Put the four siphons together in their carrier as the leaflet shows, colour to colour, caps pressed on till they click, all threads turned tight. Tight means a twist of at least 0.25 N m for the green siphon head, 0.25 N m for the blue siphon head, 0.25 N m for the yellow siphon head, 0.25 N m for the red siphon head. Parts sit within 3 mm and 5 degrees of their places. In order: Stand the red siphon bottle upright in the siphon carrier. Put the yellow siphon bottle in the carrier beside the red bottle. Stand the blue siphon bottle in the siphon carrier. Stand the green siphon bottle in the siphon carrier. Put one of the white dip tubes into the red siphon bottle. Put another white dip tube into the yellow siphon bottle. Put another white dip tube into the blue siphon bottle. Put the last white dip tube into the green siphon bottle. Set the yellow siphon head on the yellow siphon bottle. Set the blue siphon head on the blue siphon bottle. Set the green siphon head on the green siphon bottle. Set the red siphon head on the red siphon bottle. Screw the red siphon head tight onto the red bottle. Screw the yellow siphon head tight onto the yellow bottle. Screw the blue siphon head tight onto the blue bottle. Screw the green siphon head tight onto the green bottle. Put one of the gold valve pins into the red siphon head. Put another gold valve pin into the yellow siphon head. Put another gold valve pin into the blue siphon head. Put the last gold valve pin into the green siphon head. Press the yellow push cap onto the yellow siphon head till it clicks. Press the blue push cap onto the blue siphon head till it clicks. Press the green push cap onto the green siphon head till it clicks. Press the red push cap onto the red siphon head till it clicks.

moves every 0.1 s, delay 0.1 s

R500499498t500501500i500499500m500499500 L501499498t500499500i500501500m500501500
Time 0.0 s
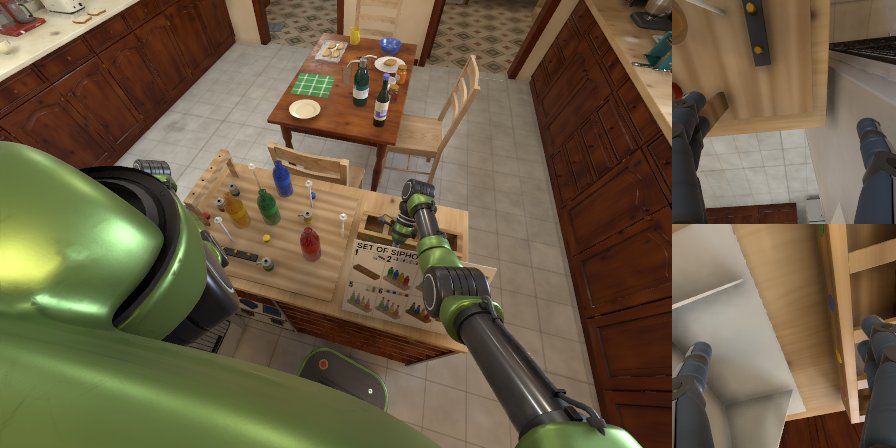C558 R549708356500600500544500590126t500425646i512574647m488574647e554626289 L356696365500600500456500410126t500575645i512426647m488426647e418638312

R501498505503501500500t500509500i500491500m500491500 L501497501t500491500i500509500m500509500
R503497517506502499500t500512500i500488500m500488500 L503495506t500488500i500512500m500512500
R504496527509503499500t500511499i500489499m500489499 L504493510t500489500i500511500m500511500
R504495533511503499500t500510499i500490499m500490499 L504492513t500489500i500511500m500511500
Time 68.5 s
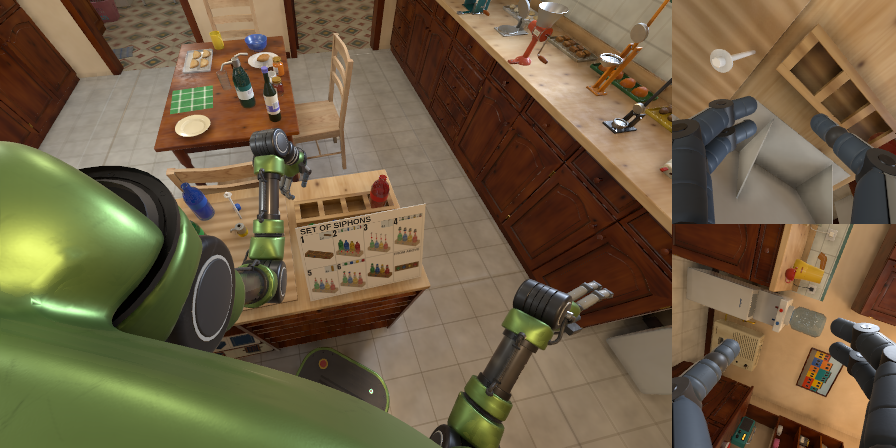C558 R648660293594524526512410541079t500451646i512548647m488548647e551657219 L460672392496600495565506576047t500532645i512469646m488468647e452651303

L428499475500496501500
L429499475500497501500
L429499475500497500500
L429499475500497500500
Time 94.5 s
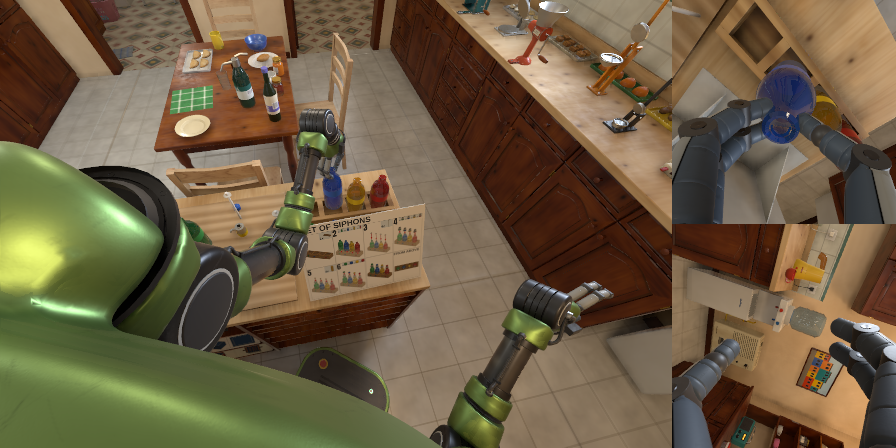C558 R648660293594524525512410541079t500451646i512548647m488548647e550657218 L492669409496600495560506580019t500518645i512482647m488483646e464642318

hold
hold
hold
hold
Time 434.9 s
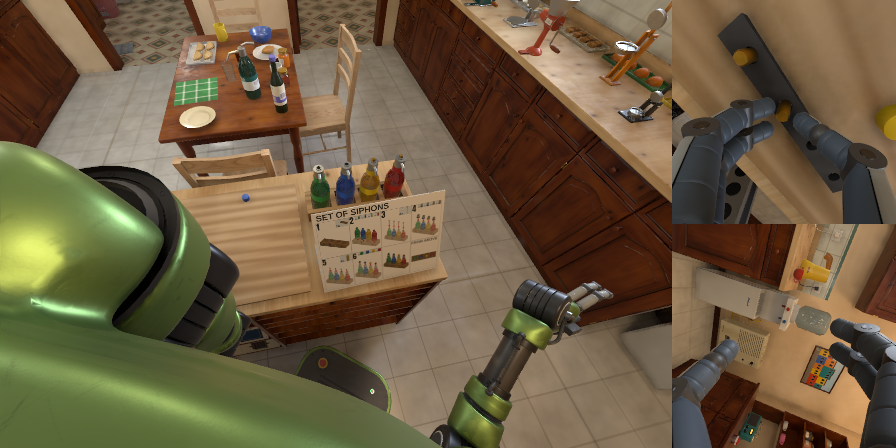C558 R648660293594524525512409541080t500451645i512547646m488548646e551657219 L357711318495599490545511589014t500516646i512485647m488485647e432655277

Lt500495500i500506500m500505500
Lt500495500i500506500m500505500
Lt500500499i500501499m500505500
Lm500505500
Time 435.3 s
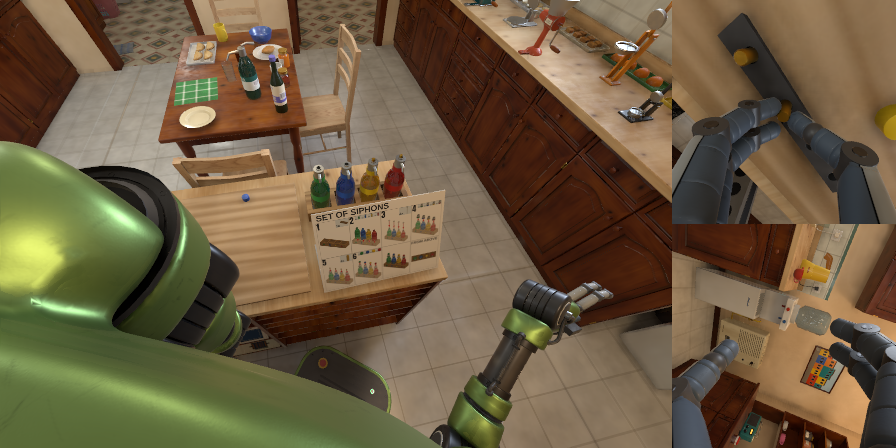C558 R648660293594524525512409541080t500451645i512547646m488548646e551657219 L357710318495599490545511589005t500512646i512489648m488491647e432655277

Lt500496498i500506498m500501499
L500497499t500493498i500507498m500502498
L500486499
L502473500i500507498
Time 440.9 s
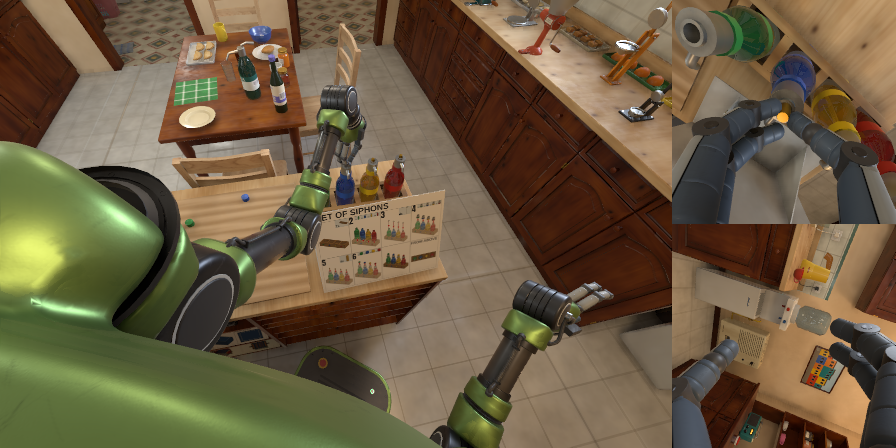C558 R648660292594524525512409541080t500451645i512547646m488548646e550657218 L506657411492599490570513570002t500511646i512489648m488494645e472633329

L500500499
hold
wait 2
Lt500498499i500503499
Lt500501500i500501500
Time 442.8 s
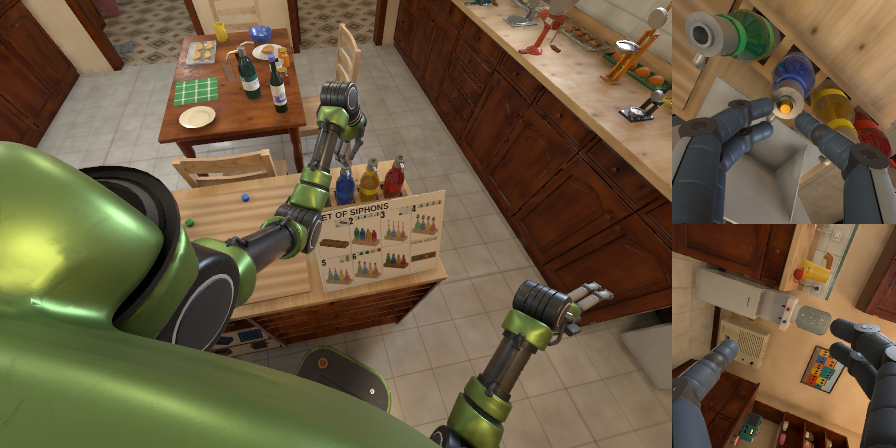C558 R648660292594524525512409541080t500451645i512547646m488548646e550657218 L505653411491599491570512570018t500518646i512483647m488483647e473632329

L450488470500498500500
L441500465500497500500
L438509463
L437513462499497500500
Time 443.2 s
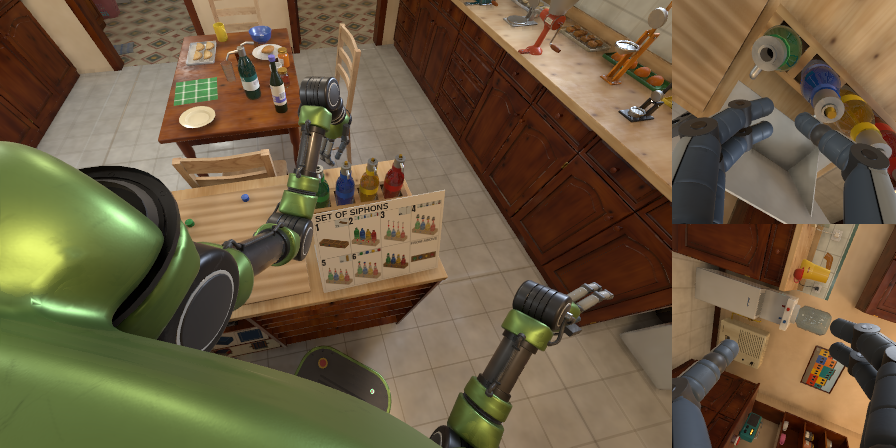C558 R648660292594524525512409541080t500451645i512547646m488548646e550657218 L492648403492599492569512571018t500518646i512483647m488483647e466637325

L438516462
L438517463499497500500
L439519463
L439519462500497501500
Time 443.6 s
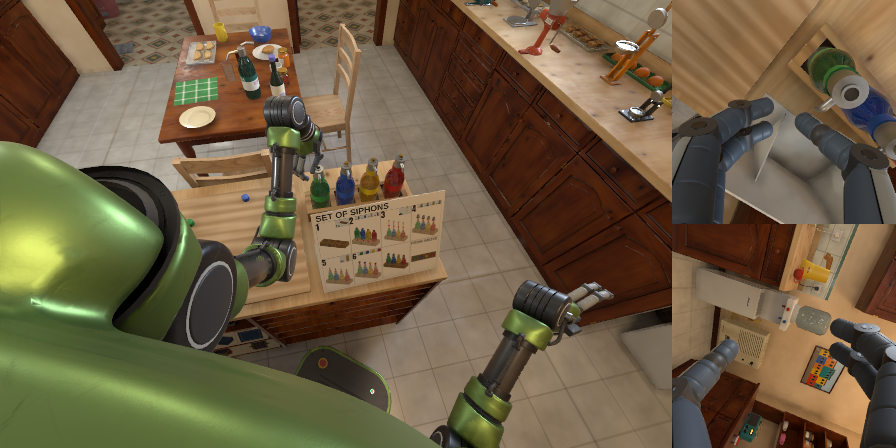C558 R648660293594524525512409541080t500451645i512547646m488548646e551657218 L472652391492599491567512573018t500518646i512483647m488483647e457646314

L439520462
L439519462500497500500
L439520463
L439520463500497500500
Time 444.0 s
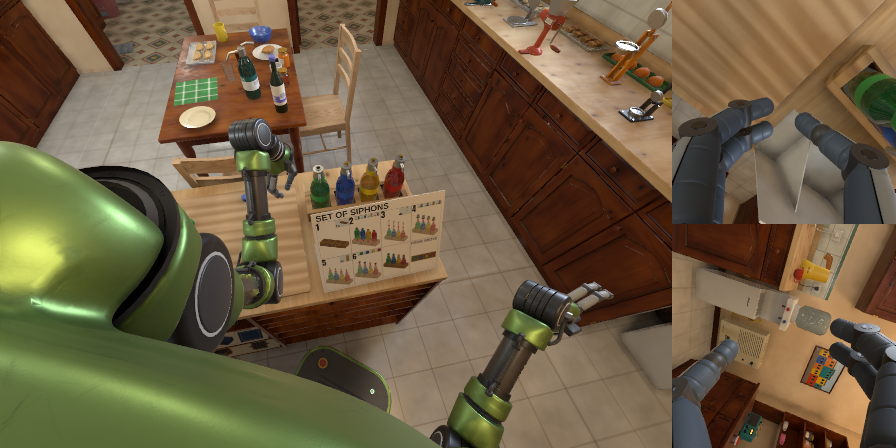C558 R648660293594524525512409541080t500451645i512547646m488548646e551657219 L452659379492599491565512575018t500518646i512483647m488483647e450652301

L439520463
L439520463500497501500
L439519463
L439519462500497500500
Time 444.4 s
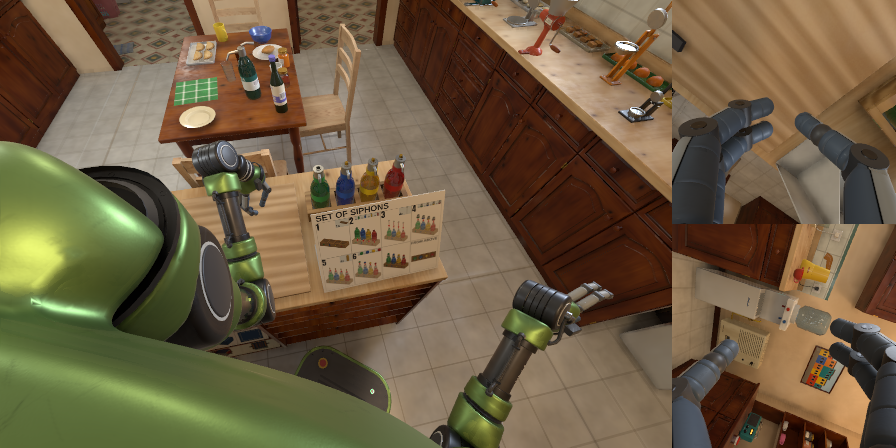C558 R648660293594524525512409541080t500451645i512547646m488548646e551657219 L432666368493599491563511577018t500518646i512483647m488483647e446655290

L439520462
L440520462500497500500
L439520463
L439520463500497501500
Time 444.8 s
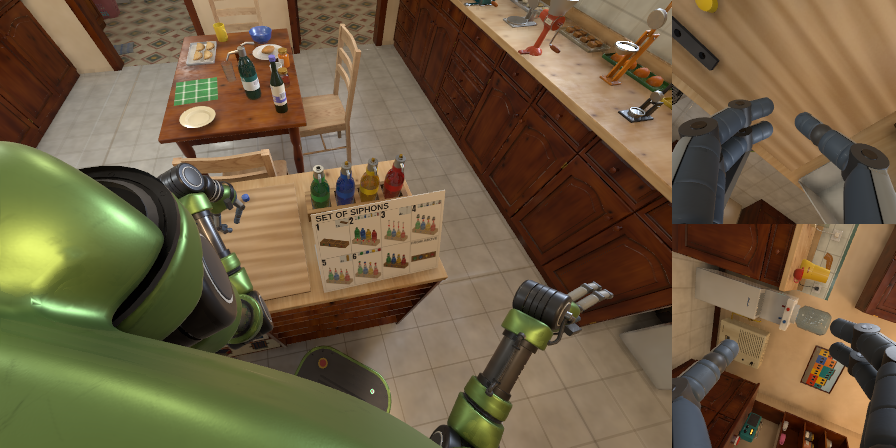C558 R648660293594524525512409541080t500451645i512547646m488548646e551657219 L412672356494599491561511579018t500518646i512483647m488483647e444656282

L439520463
L439520463499497501500
L439519463
L439519462500497501500
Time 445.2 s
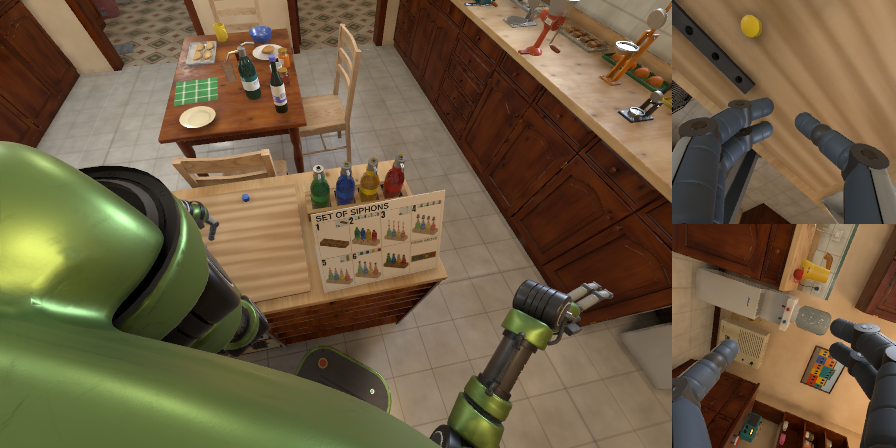C558 R648660293594524525512409541080t500451645i512547646m488548646e551657219 L393679345494599491558511580018t500518646i512483647m488483647e442656280

L440519462
L439520462500497500500
L439520463
L439520463500497501500
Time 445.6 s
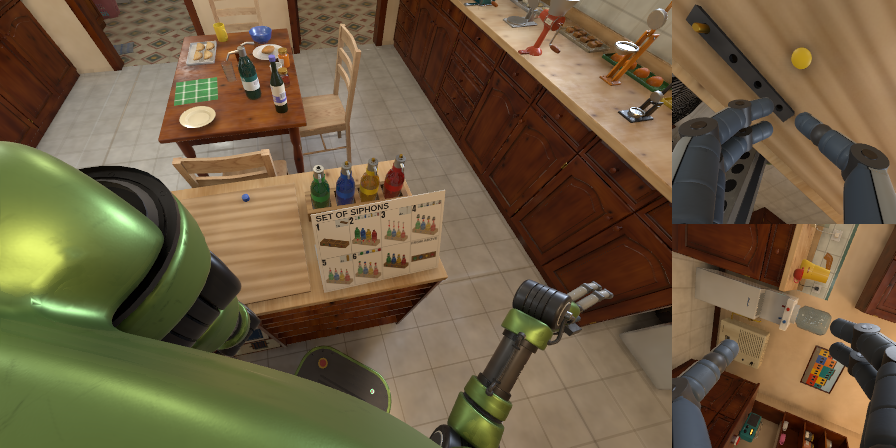C558 R648660293594524525512409541080t500451645i512547646m488548646e551657219 L373686333494599491556511582018t500518646i512483647m488483647e436655280

L440520463500497501500
L443522464
L449525468500498501500
L462529475
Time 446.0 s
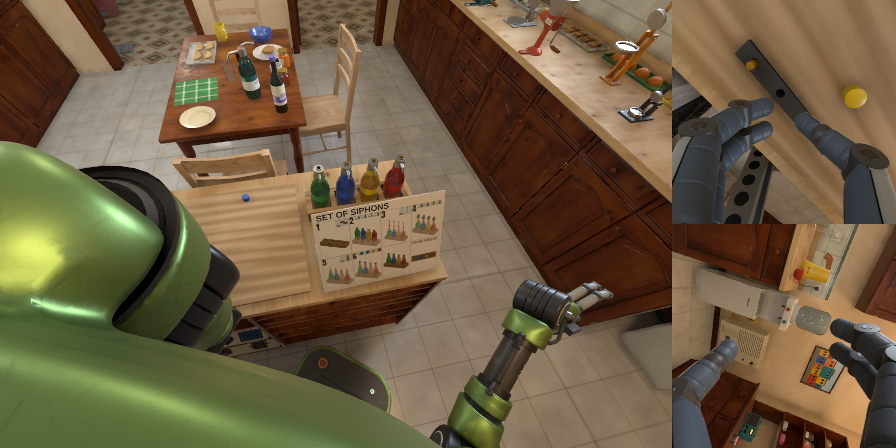C558 R648660293594524525512409541080t500451645i512547646m488548646e551657219 L354693321495599491553511584018t500518646i512483647m488483647e426653280

L478531485
L490526492
L497516497
hold
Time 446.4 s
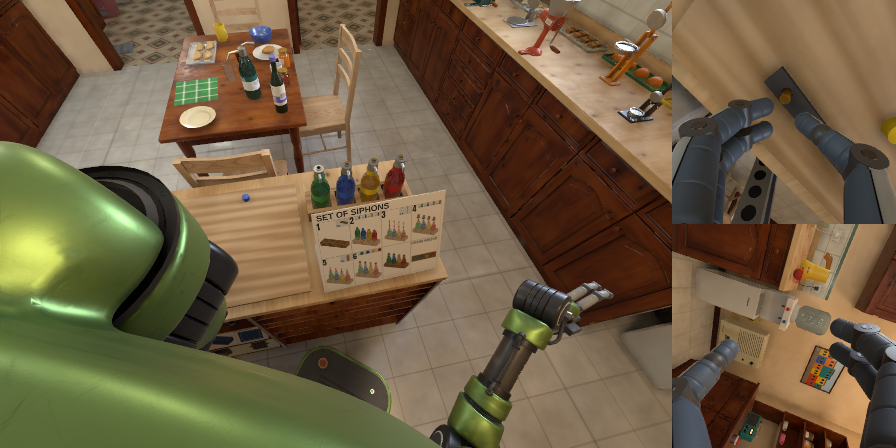C558 R648660293594524525512409541080t500451645i512547646m488548646e551657219 L344702315494599491553511584018t500518646i512483647m488483647e420651280

hold
hold
hold
L501503499
L501508499
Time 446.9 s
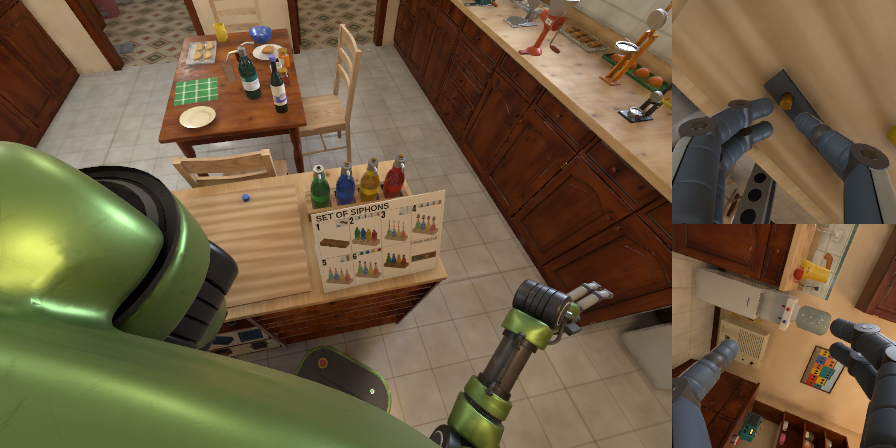C558 R648660293594524525512409541080t500451645i512547646m488548646e551657219 L344704315494599491553511584018t500518646i512483647m488483647e420651279

L501513499
L501515499
L501514499
L501510499
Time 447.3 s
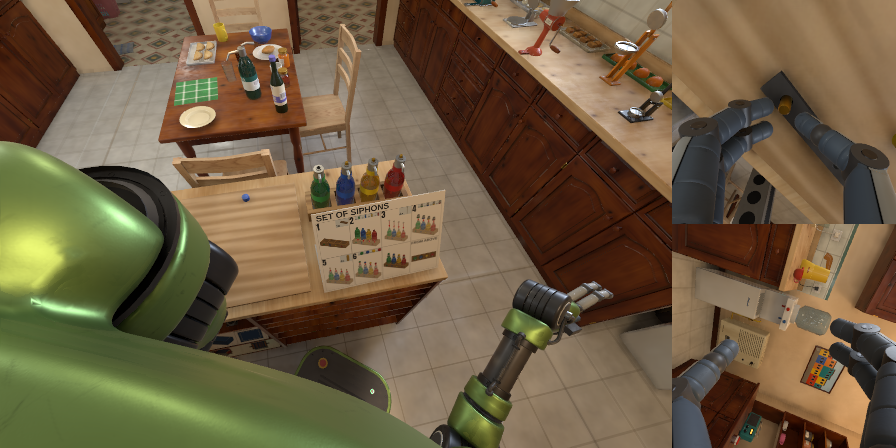C558 R648660293594524525512409541080t500451645i512547646m488548646e551657219 L344708315494599491553511584018t500518646i512483647m488483647e420651279

hold
L500502499
hold
hold
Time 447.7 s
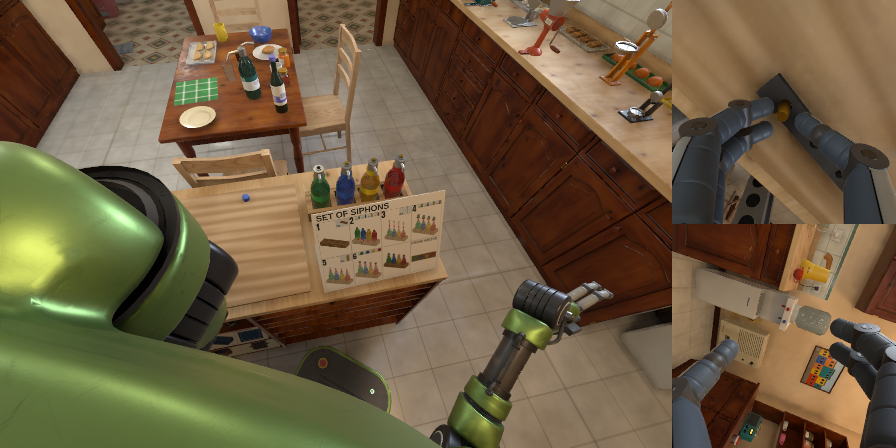C558 R648660293594524525512409541080t500451645i512547646m488548646e551657219 L344711315494599491553511584018t500518646i512483647m488483647e420651279

hold
Lt500495500i500505500m500505500
hold
Lt500495500i500505500m500505500
Lt500495500i500505500m500505500
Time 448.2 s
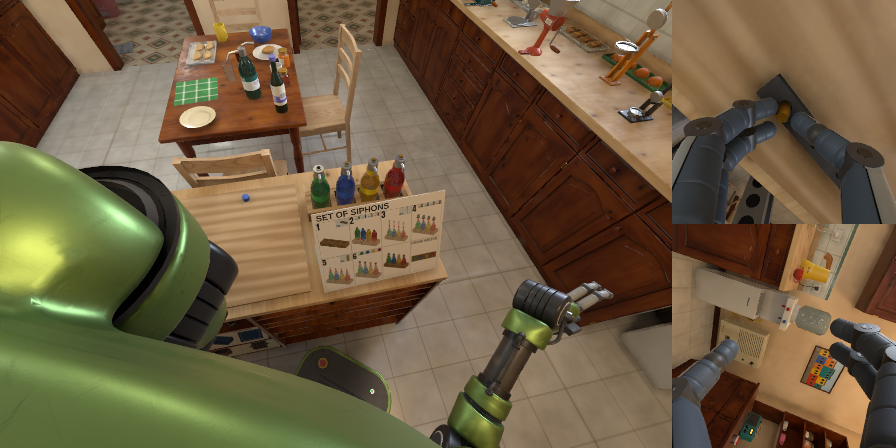C558 R648660293594524525512409541080t500451645i512547646m488548646e551657219 L344711315494599491553511584010t500514646i512486647m488487647e420651279

Lt500495500i500505500m500505500
Lt500499500i500501500m500505500
Lm500505500
Lt500496498i500504498m500501499
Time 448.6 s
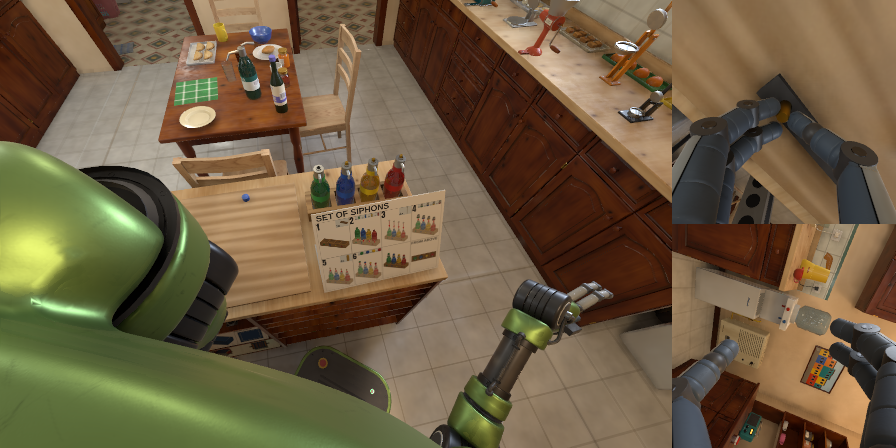C558 R648660293594524525512409541080t500451645i512547646m488548646e551657219 L344711315494599491553511584005t500512646i512488648m488492647e420651279

Lt500493498i500506498m500501499
Lt500494498
L501492499
L501480499
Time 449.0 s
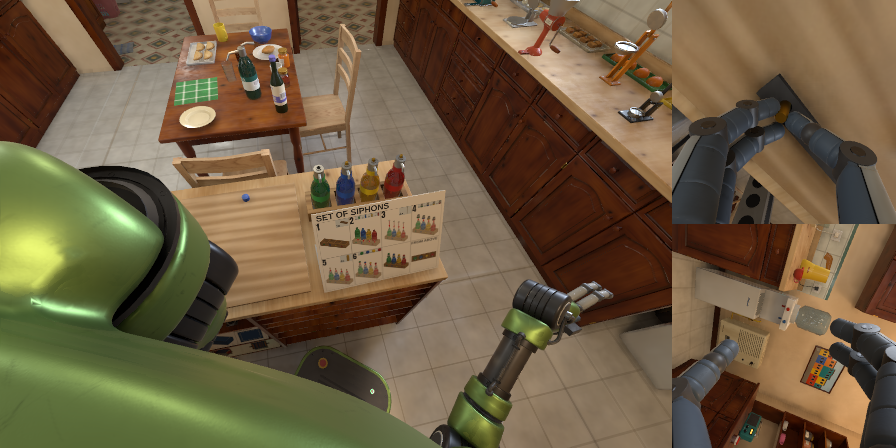C558 R648660293594524525512409541080t500451645i512547646m488548646e551657219 L344711315494599491553511584002t500510645i512488647m488494646e420651279

L508467503i500507497
L521459512
L536458521500501500500
L549463529
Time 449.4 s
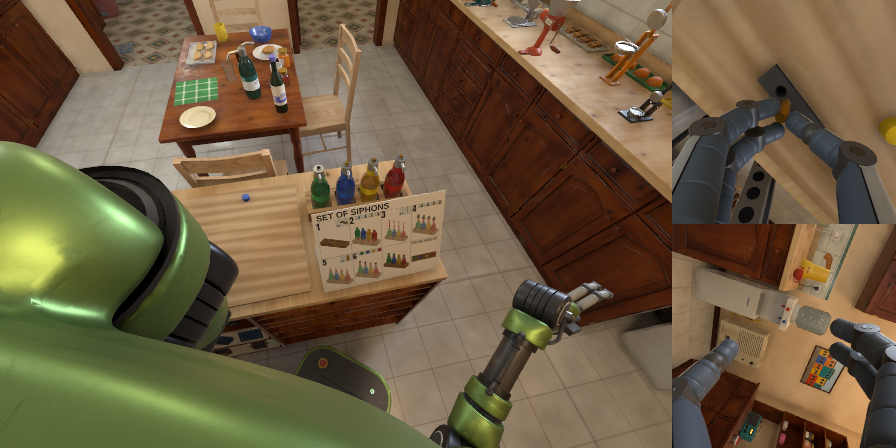C558 R648660293594524525512409541080t500451645i512547646m488548646e551657219 L347701318494599491552511584002t500510645i512488647m488494646e422652279

L556469533500501499500
L559473535500501499500
L560475536
L560475537
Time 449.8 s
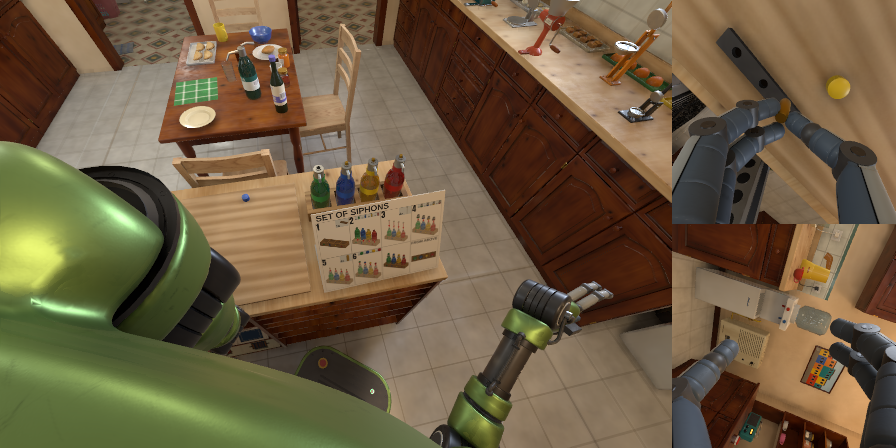C558 R648660293594524525512410541080t500451645i512547646m488548646e551657219 L364691329494599490554512584002t500510645i512488647m488494646e431654280

L560475537501501499500
L560475536
L560475536
L560476536500501500500
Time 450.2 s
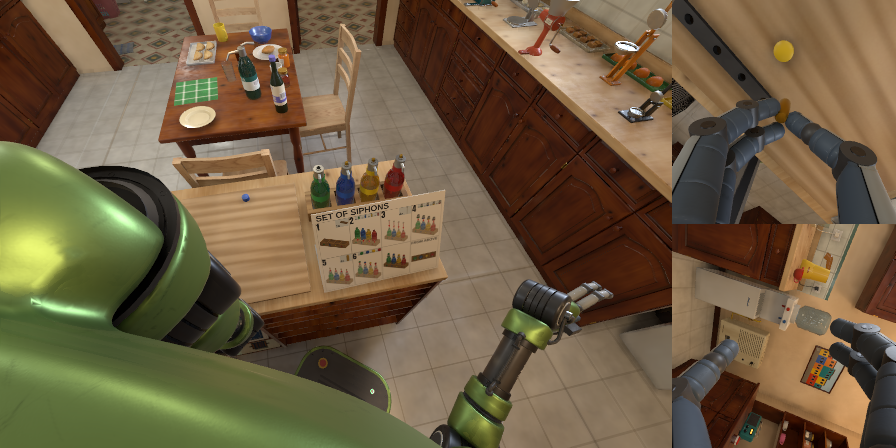C558 R648660293594524525512410541080t500451645i512547646m488548646e551657219 L384683341494599491554511583002t500510645i512488647m488494646e439656280

L560476536
L560476536500502499500
L560476536
L560475537
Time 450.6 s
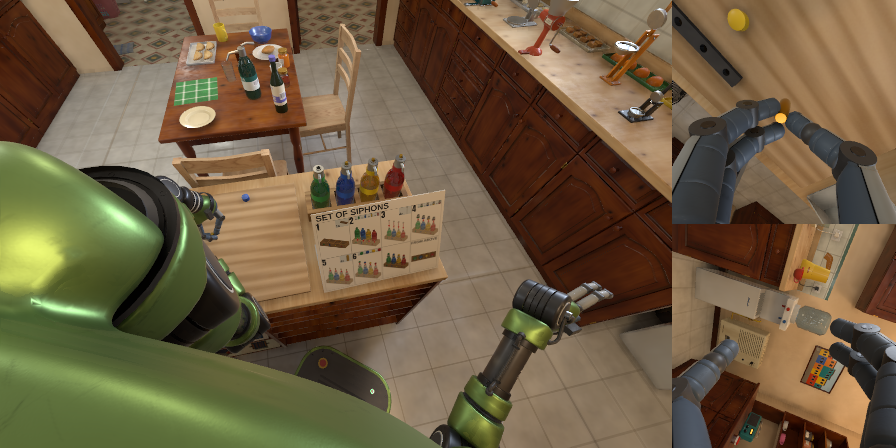C558 R648660293594524525512409541080t500451645i512547646m488548646e551657219 L403675353493599490556512582002t500510645i512488647m488494646e443656282

L560475537501501499500
L560475537
L560475536501501500500
L560475536501501500500
